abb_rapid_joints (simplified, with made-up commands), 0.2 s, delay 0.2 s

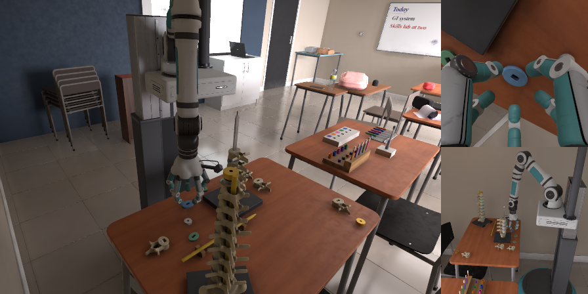R joints 24 45 128 0 7 77, 392 -148 46, -1 0 -100, -19 -98 0, 58, tips 0 -37 147, 35 -11 146, 22 30 147, -22 30 147, -35 -11 147. Torso joints 764. Base. Camera 1011 -488 574, -72 54 -44, 58 81 5
MoveAbsJ [24.1,44.8,128.2,0.1,7.4,76.7], v10, fine, tool0;
g_MoveTo 57.9;
Set_thumb [0.0,-37.2,146.7];
Set_index [34.8,-11.2,146.5];
Set_middle [21.9,29.9,146.9];
Set_ring [-21.7,29.5,146.7];
Set_little [-35.0,-11.0,146.8];
Set_torso [764.2];
Set_base [0.0,0.0,0.0];

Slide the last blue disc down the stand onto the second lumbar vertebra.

MoveAbsJ [23.9,49.8,125.6,0.2,4.8,76.8], v100, fine, tool0;
g_MoveTo 58.4;
Set_thumb [0.0,-37.1,147.5];
Set_index [34.7,-11.7,146.2];
Set_middle [22.1,30.1,147.0];
Set_ring [-21.3,30.3,146.6];
Set_little [-35.5,-10.8,146.8];
Set_base [0.1,0.0,0.0];
